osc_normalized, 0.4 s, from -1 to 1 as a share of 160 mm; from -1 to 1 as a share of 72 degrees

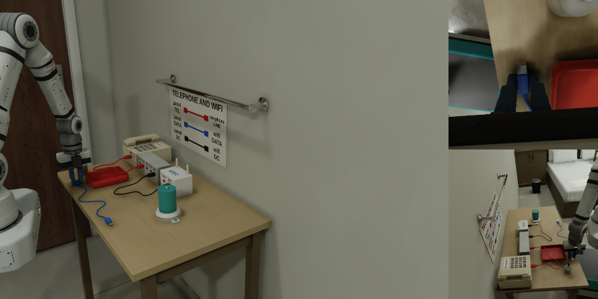R 288 324 12, 0 0 -100, 97 26 0, 16. Base. Camera 327 -1073 598, 35 88 -33, 93 -37 1

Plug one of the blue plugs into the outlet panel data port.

[0.002, -0.003, 0.046, 0.000, -0.001, -0.010, 1.00, 0.000, 0.000, 0.000]
